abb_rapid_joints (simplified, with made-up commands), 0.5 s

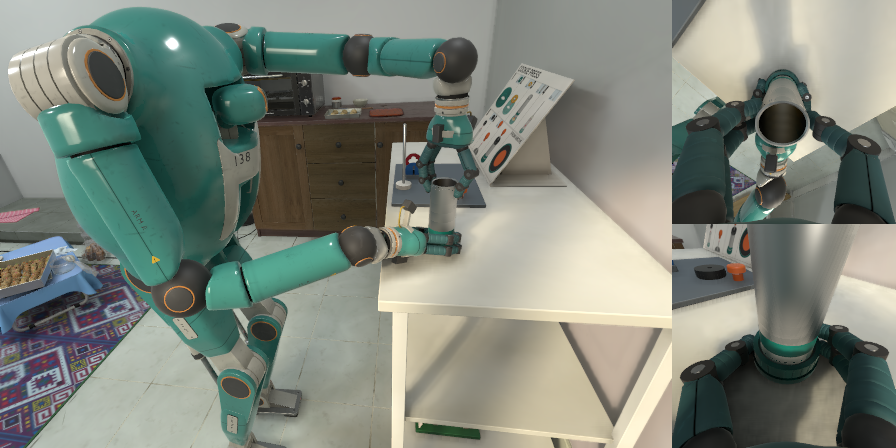R joints 23 10 -21 90 48 -29 47, 545 11 796, 69 67 -29, 71 -69 11, 62, tips 0 -39 145, 12 37 146, -12 43 147. L joints 93 25 -69 65 84 -89 -165, 548 8 912, 0 -1 -100, 74 -67 1, 44, tips 0 30 144, 12 -30 146, -12 -31 146. Torso joints 470. Base. Camera 459 -687 1205, -18 86 -47, 98 16 -7
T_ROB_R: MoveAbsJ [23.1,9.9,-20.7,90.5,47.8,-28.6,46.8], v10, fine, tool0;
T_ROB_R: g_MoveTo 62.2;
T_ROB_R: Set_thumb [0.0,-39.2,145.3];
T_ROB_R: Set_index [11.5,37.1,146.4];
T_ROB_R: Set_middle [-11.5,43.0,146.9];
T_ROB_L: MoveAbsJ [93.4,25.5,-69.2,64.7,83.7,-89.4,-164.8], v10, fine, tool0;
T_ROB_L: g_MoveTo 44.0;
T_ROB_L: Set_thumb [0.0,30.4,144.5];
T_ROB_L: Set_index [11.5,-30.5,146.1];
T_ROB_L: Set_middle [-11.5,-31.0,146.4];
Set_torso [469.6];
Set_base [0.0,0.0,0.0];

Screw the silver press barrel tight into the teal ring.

T_ROB_R: g_MoveTo 47.4;
T_ROB_R: Set_thumb [0.0,-36.1,145.6];
T_ROB_R: Set_index [11.5,36.5,146.4];
T_ROB_R: Set_middle [-11.5,35.9,145.9];
T_ROB_L: MoveAbsJ [92.9,25.5,-68.3,65.1,82.8,-89.9,-149.7], v10, fine, tool0;
T_ROB_L: g_MoveTo 58.7;
T_ROB_L: Set_thumb [0.0,39.8,144.8];
T_ROB_L: Set_index [11.5,-40.7,146.5];
T_ROB_L: Set_middle [-11.5,-40.3,146.8];
